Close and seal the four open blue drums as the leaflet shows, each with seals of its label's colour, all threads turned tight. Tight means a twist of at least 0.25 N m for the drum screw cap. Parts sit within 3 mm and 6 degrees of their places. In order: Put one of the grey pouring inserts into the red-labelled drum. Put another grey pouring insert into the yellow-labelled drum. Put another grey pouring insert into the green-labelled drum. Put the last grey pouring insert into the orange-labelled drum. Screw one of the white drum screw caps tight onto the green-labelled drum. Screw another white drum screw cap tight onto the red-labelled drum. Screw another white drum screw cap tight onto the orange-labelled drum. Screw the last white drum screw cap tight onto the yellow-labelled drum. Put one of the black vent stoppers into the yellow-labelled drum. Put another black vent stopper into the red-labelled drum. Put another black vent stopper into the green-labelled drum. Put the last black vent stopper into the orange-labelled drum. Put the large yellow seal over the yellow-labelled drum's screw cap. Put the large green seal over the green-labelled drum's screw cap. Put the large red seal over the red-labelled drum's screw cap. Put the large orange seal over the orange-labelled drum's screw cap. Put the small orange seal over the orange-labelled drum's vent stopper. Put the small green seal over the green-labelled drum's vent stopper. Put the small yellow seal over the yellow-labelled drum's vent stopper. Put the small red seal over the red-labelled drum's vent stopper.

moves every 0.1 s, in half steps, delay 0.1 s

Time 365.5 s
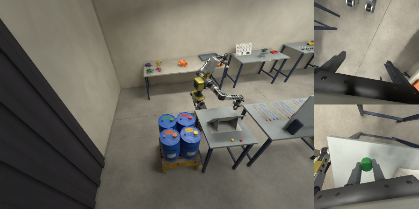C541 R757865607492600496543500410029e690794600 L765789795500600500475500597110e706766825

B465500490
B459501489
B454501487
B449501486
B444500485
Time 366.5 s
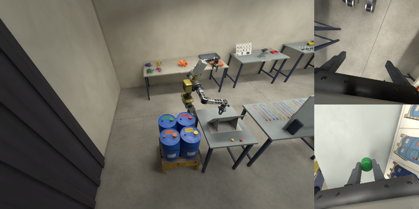C541 R690864586492600497533500406029e619794586 L717789773500600500486500599110e661766808

R498498500 L500500500 B428502480
B427502479
B426502479
B427501480
B428501481
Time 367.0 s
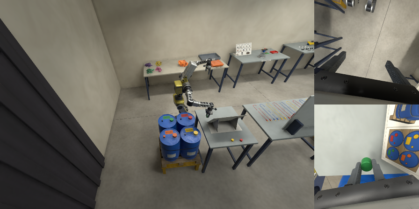C541 R640864576492600498525500403029e569794582 L682789760500600500493500600110e628766799

B430501481
B432501481
B435501482
B438501483
L500500502 B442501484
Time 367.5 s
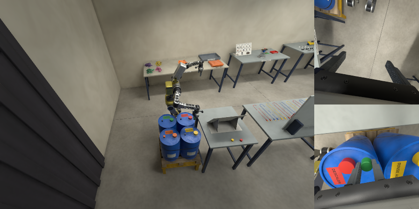C541 R594864570492600499519500402029e524794581 L648789750500600500500500600110e598766793

B447501485
B452501487
B457500488
B463500490
R502502500 B469500491
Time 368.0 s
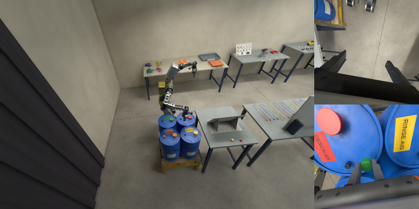C541 R560864568492600499514500401029e493794582 L624788745500600500505500600110e577766791

B475500493
B481500495
B488500497
B494500498
hold
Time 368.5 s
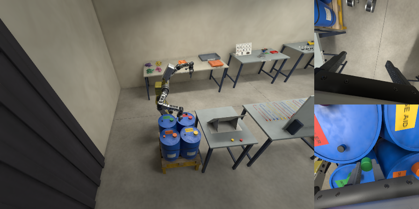C541 R547864567492600499512500401029e482794582 L614788744500600500507500600110e570766790

hold
hold
hold
hold
B498500503
B492500509
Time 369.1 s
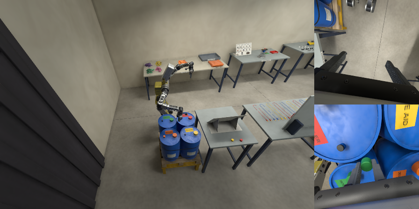C541 R547865567492600499512500401029e482794582 L613789744500600500507500600110e569766790

B485500517
B478500525
B473499532
R502500502 L498500502 B467498539
B461498546
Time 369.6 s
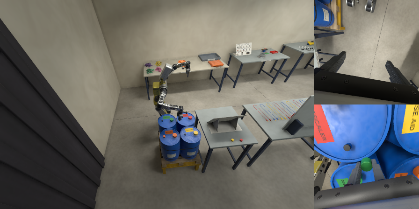C541 R549865574492600498522500402029e483795582 L597789756500600500497500600110e548766798

B455498553
L498498502 B450498558
B446497563
R500500500 B442496568
B438496573
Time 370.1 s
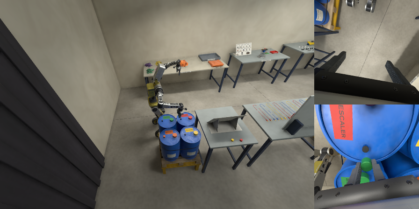C541 R550865589492600496543500410029e484795582 L557789777500600500475500597110e500766807

B435496577
L498500500 B432495580
R500500500 B430494582
B429494583
B429495584
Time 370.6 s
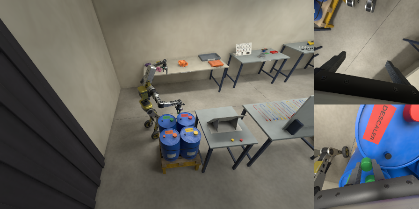C541 R547864608494600494568500426029e486795582 L497789790500600500447500585110e434766802

B429495584
B429494584
L500498498 B430494582
B432495580
B435496577
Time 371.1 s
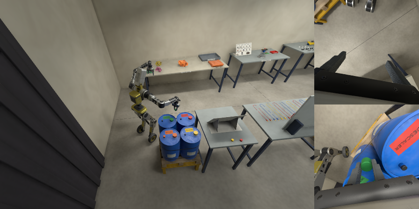C541 R538864626496600493587500451029e488795583 L434788784500600500424500565110e371766776

B437496574
B441496570
B445496566
B449497560
B454498554
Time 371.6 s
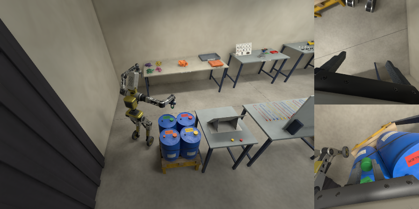C541 R527864638498600492596500473029e489795584 L390788767500600500411500545110e333766747

L502500500 B459499548
R502500500 B465499542
B471499534
R502502498 L502502502 B477499527
B483500520
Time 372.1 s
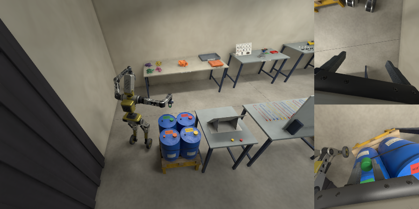C541 R519864644499600492599500488029e490795585 L363788749500600500405500530110e308766719

B490500512
R500500500 L502500502
hold
hold
hold
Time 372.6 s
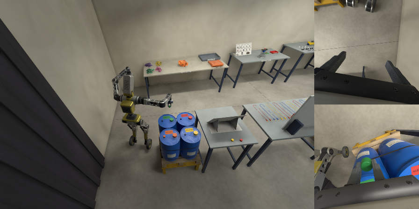C541 R518865645499600492600500491029e490794585 L359789746500600500404500527110e304766712

hold
B498500501
B493500504
B485500509
B476500514
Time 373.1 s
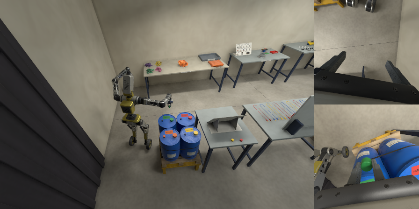C541 R516865644499600491600500492029e490794583 L356789744500600500403500526110e302766709

B468499518
B462499521
R500500500 B456499525
B450499529
L498500498 B444498532
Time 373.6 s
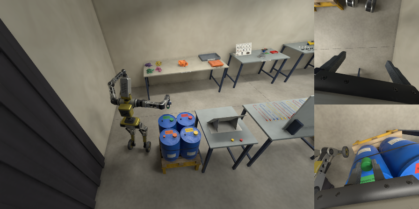C541 R510865637500600491600500500029e488794576 L343789724500600500402500519110e293766689

B440498534
B436498537
B433498539
B430497540
R500500500 B428497541
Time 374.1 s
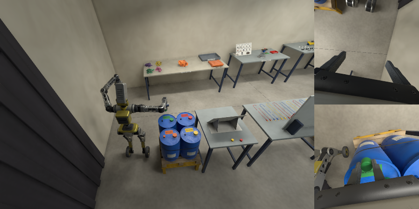C541 R498865621501600491599500515029e486795556 L320789682500600500400500504110e275766636

B428497541
B428498541
B429498541
B431497540
B434497538
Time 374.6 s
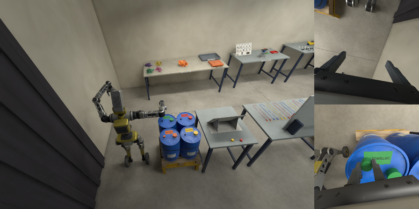C541 R489864604503600492595500530029e487795538 L303789636500600500401500488110e266766584

B437498536
B441498534
L498500500 B446499531
B452499528
B458499524
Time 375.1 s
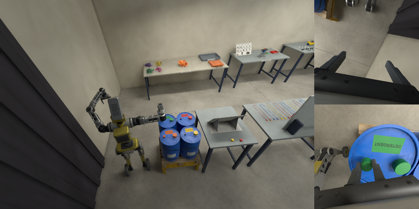C541 R484865588503600492591500541029e490795523 L296788598500600500403500476110e265766542

B464499520
B471500516
R502500500 L502500504 B479500512
B487500508
hold
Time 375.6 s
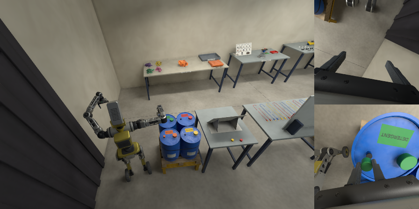C541 R482864581504600493589500546029e491794516 L294788581500600500404500471110e266766524

L500502502
hold
hold
R500500498
hold
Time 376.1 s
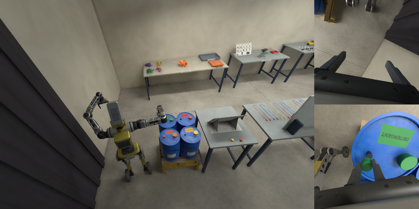C541 R482865581504600493588500547029e492794516 L294789581500600500404500471110e266766522

hold
R508512503
R516522507
R512528507
R504528504
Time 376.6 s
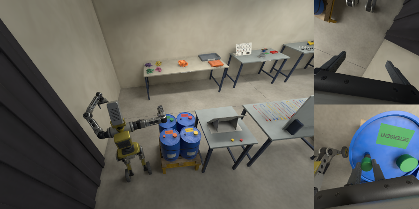C541 R484869582504600492589500547029e491795517 L294789581500600500404500471110e266766522

R500528502
R500530500
R500530500
R500530500
R500526500
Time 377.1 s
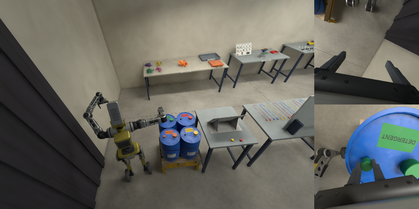C541 R485877582504600492589500547029e491796520 L294789580500600500404500471110e266766522

R500520500
R500512500
hold
hold
R498502500
R498498500
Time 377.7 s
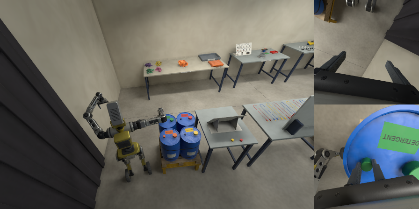C541 R485878582504600493589500546029e491796520 L294789580500600500404500471110e266766522

hold
hold
R498496500500500500521
hold
hold
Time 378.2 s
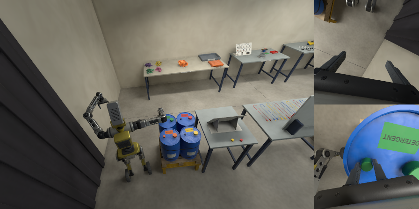C541 R484878582504600493589500546050e491796520 L294789581500600500404500471110e266766522

R502500500
R502496500
R500468500
R494438498
R467434490502500502500
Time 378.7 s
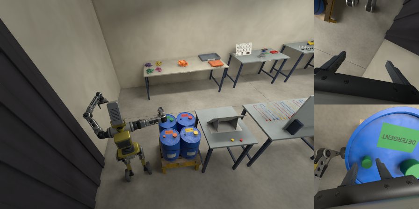C541 R484871582504600493589500546050e491795518 L294789581500600500404500471110e266766522

R439450480504500502500
R416472473506500504500e502498474
R406490470506500504500
R410500472504500504500
R422502475502500504500
